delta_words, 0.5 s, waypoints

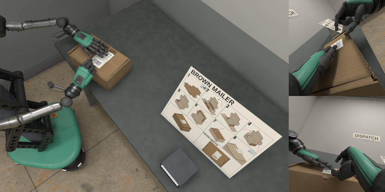R -255 844 649, 26 38 89, 45 -86 24, 14, tips 16 26 124, 15 67 125, 7 43 74, -10 41 66, -22 39 59. L -273 926 774, 27 95 -14, -83 30 46, 29, tips 56 -104 74, 27 -143 97, 5 -154 101, -17 -145 97, -40 -123 85. Base. Camera 1794, 2 87 49, 100 -2 0

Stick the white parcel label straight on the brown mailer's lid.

R right 59 up 39 near 55 tipnear 5 ccw 6 tipleft 2 open 48t499466500i500533500m500500499r500500500l500500500 L left 3 down 10 away 1 tipaway 1 ccw 1 tipleft 3 close 15t500500500i499503504m499510511r500502502 B500500500
